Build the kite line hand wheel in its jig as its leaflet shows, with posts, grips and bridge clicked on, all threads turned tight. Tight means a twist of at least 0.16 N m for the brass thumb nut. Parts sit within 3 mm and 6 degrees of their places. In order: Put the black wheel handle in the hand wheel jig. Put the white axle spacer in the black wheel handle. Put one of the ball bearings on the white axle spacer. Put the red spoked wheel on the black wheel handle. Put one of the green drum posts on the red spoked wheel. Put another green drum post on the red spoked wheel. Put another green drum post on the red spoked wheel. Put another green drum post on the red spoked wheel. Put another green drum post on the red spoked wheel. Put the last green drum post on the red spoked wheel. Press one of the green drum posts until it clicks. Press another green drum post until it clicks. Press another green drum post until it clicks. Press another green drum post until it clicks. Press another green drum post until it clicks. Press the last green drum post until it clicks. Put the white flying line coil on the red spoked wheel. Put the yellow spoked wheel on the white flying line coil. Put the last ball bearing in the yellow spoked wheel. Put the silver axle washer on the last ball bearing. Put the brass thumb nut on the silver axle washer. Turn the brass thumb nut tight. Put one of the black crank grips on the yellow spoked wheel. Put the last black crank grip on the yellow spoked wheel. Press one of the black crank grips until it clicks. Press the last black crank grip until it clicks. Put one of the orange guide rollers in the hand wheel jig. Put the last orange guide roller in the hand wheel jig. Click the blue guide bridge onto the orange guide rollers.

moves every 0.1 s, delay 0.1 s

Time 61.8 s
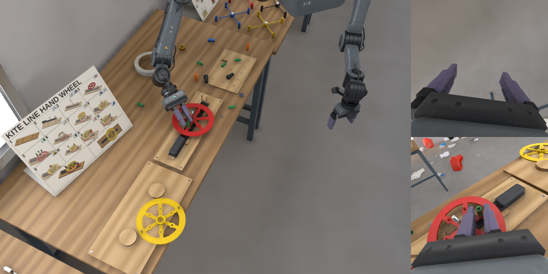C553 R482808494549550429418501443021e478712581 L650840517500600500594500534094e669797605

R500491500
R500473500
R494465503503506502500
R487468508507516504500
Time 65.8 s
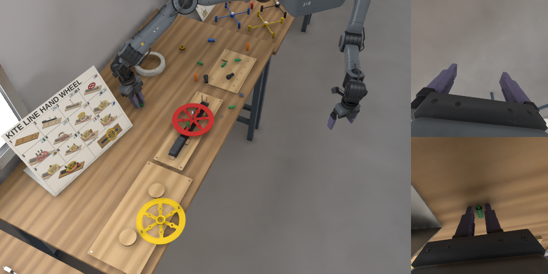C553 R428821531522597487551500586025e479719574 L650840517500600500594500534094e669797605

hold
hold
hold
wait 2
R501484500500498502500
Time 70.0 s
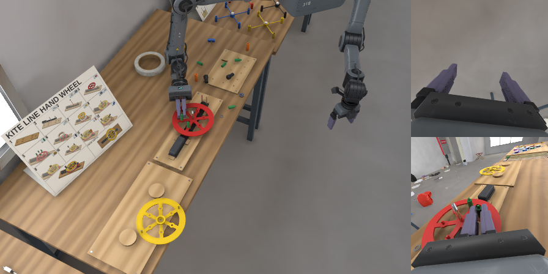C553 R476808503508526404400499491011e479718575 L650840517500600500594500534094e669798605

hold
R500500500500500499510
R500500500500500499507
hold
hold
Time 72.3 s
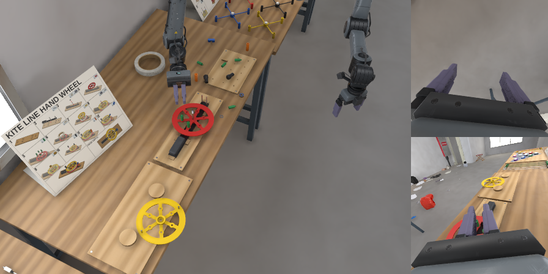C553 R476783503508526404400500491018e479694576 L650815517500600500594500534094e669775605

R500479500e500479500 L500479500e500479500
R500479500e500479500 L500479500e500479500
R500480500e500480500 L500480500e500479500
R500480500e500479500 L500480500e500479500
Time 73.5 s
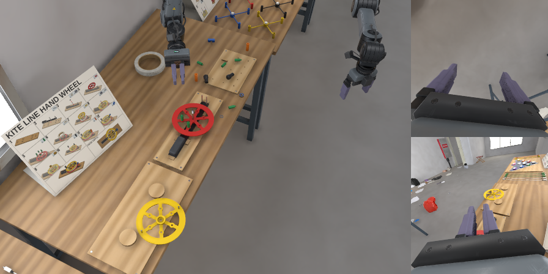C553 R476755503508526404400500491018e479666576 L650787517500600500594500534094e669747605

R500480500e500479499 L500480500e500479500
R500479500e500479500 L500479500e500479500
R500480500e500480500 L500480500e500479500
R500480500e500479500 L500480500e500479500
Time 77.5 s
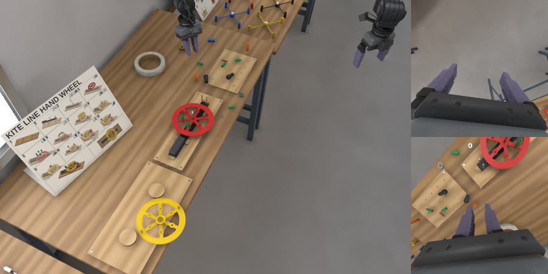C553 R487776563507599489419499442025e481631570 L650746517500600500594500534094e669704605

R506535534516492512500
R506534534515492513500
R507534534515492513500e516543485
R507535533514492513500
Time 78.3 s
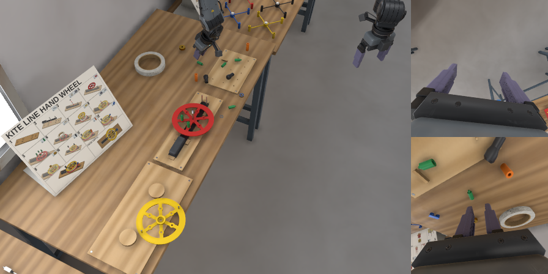C553 R493806593467590528436500423025e498670561 L650746517500600500594500534094e669704605

R502515512505497507500
R501507504
hold
hold
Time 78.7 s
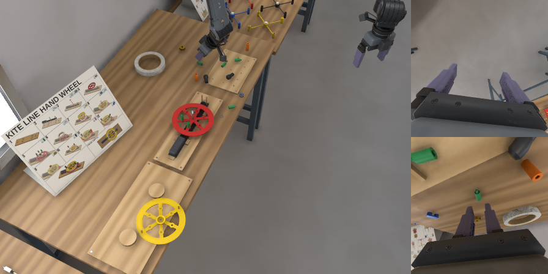C553 R493810596461586531438500422025e503677561 L650746517500600500594500534094e669704605

R500500500
hold
R499502500
R500514500
R500525500
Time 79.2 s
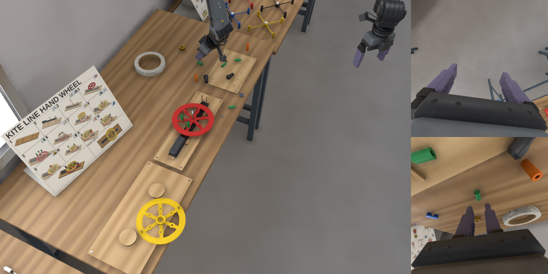C553 R493811596461587531438500422025e505679561 L650746517500600500594500534094e669704605

R501525500
R500517500
R500509499
hold
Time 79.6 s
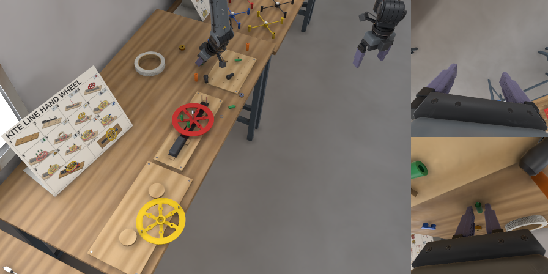C553 R493820596461587531438500422025e510686564 L650746517500600500594500534094e669704605

hold
R500500501500499500475
hold
hold
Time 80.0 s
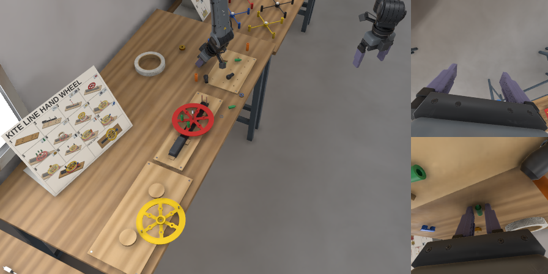C553 R493821596461587531438500421025e511686564 L650746517500600500594500534094e669704605

hold
hold
hold
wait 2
R499482496499502499500
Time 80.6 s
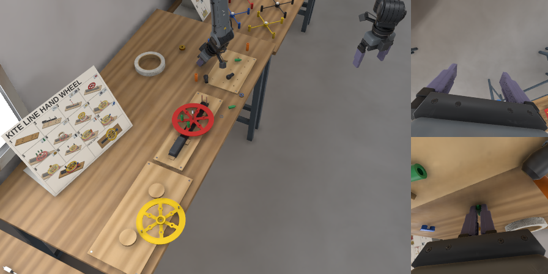C553 R493821596460587531438500421011e510686564 L650746517500600500594500534094e669704605

R500466490497504497500
R498469475492510492500
R500482463488517488500
R500488456486520487500
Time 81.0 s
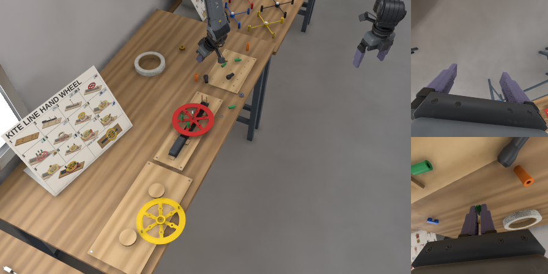C553 R493810589471592527430499429011e497670561 L650746517500600500594500534094e669704605

R500490454484520487500
R501491454482520488500
R501491454482520489500
R500491454481520491500
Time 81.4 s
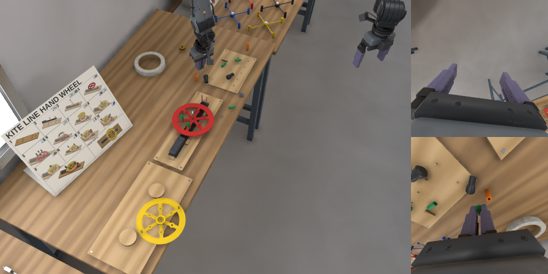C553 R494805570494599509412499453011e490660564 L650746517500600500594500534094e669704605

R499491454480520493500
R500492454480520494500
R500492454479520496500
R500491455479520498500
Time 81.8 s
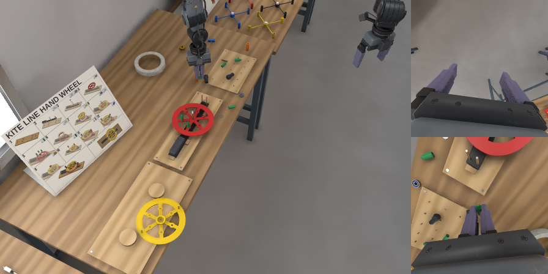C553 R493802550502598480402499482011e488658566 L650746517500600500594500534094e669704605

R501491455479520499500
R501491454479520500500
R500492455480520502500e508515498
R500492455480520504500
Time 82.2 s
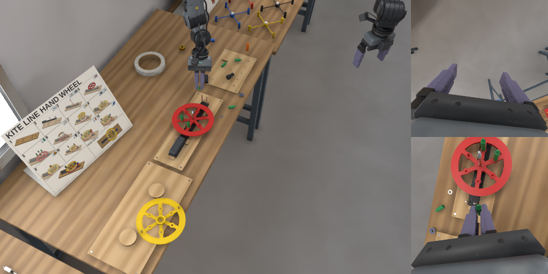C553 R494798530493587452401499513011e490662567 L650746517500600500594500534094e669704605

R501491454480520506500
R500491456480520507500
R500492456481520508500
R501498455482520510500
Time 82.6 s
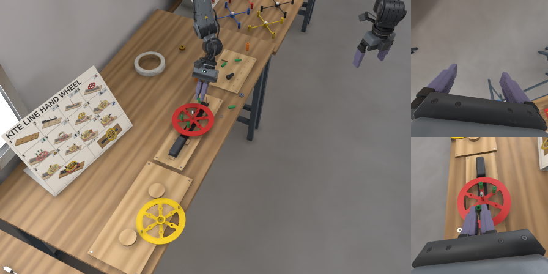C553 R493794510469568434409499542011e497673566 L650746517500600500594500534094e669704605

R501505458484519510500
R502521475490513507500
R501534491e550541501
R500527499499501502500e536525501
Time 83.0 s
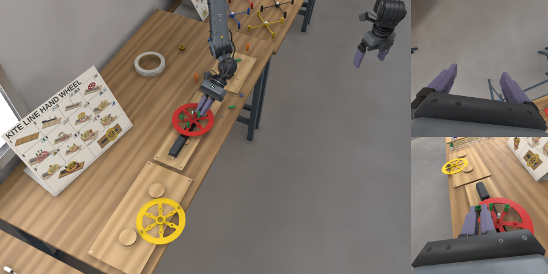C553 R494800496447551432421500562011e517692565 L650746517500600500594500534094e669704605

R500511500e516510500
Re503501500
hold
hold
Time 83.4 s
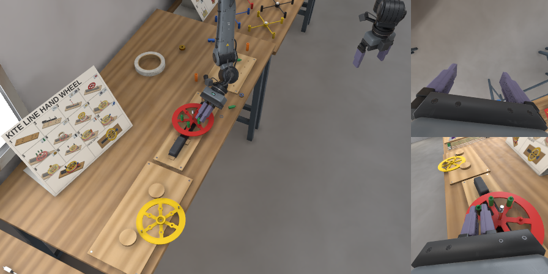C553 R494805496446550432422499562011e521695565 L650746517500600500594500534094e669704605

hold
hold
R501502500501500499500
R502505500
R501505499
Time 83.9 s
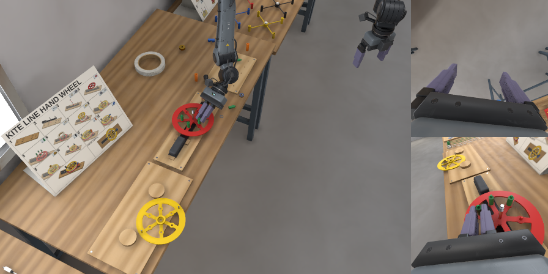C553 R494806496446551433421499562011e522695565 L650746517500600500594500534094e669704605

R501505500
R500504500
R500505500
hold
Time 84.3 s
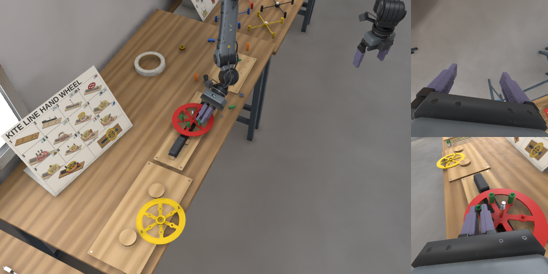C553 R494808495446551432421499562011e526697566 L650746517500600500594500534094e669704605

hold
hold
hold
hold
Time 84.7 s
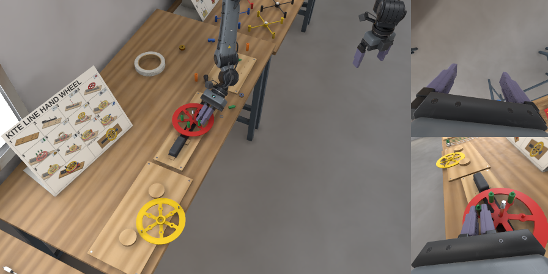C553 R494808495446551433422499562011e526697566 L650746517500600500594500534094e669704605

R500500500500500500510
hold
hold
hold
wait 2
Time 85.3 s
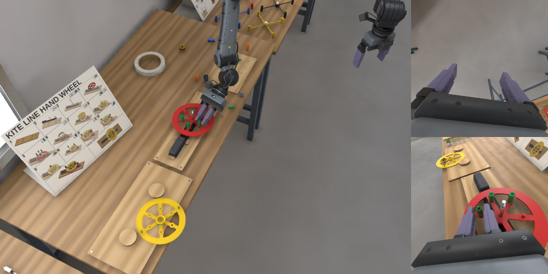C553 R494808495446551433422499562021e526697566 L650746517500600500594500534094e669704605

R500495501
R500480501e470483500
R500468506e456472501
R505470523501500499500
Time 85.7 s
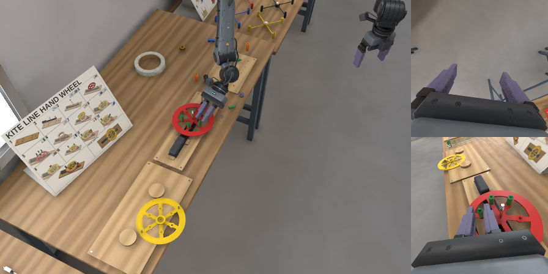C553 R494800497446551433422499562021e515691566 L650746517500600500594500534094e669704605

R513481542502499498504
R516495554503499497500
R516505557503499497500
R516509558503499497500
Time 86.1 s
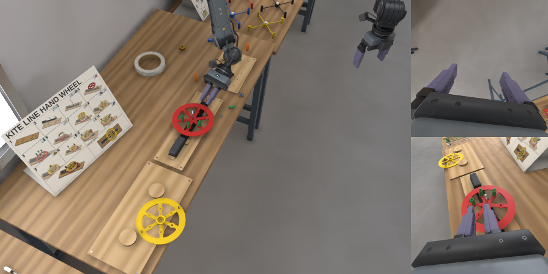C553 R500796518449556435421500561025e505684570 L650746517500600500594500534094e669704605

R517509559504500497500
R517509558504500498500
R517508557503499498500
R517508558503499497500
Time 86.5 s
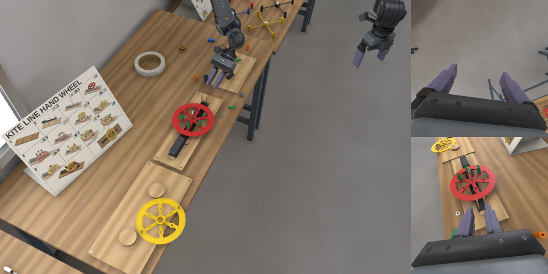C553 R508800543452562437420500561025e506688576 L650746517500600500594500534094e669704605

R516508558503499497500
R516508557503500498500
R517508557503500498500
R517508557504499497500
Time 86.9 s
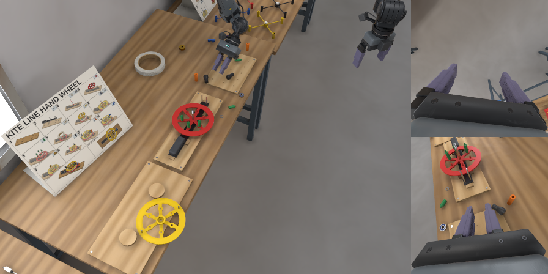C553 R515803569455567440420500560025e511694586 L650746517500600500594500534094e669704605

R515508555504499497500e515513523
R513507547503500498500
R511505535502500499500
R505504518
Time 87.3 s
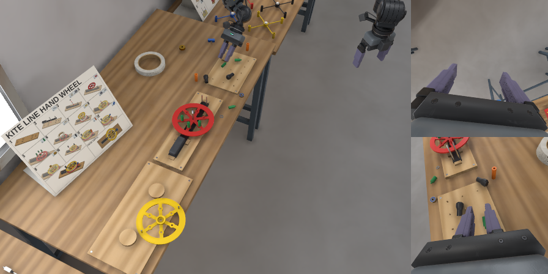C553 R521806590458571443419500559025e517699595 L650746517500600500594500534094e669704605

hold
hold
R500501500
hold
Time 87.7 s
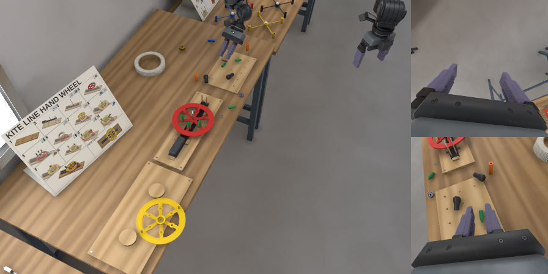C553 R521807591458571443419500559025e517699596 L650746517500600500594500534094e669704605

hold
R501513500
R501526500
R501525500500501499500
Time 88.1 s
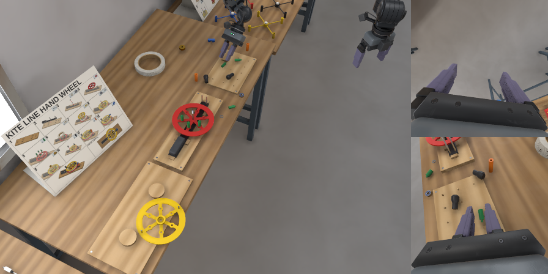C553 R522813591458571443419500559025e520701599 L650746517500600500594500534094e669704605

R500517500
R499508500
hold
R500500500
